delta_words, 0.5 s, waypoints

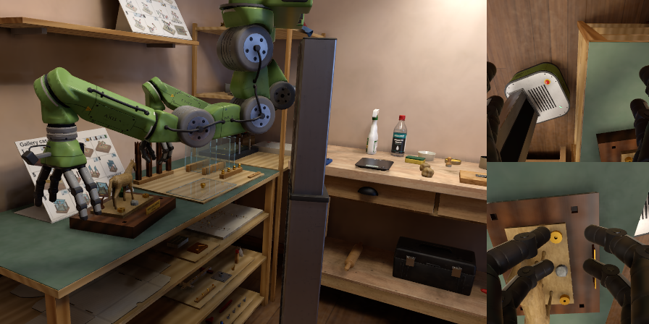R -307 337 1428, 0 100 8, 94 3 -33, 30, tips 18 -23 146, 18 23 147, -18 23 146, -18 -23 146. L -379 310 834, 0 100 0, -88 0 48, 126, tips 18 74 147, 18 -74 147, -18 -74 147, -18 74 147. Base. Camera 1356, 1 23 97, 100 -4 0

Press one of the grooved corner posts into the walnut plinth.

R left 97 up 43 away 157 tipaway 1 cw 7 tipright 1 open 1t500500500i500500500m500501500r500500500 L right 0 B500500500
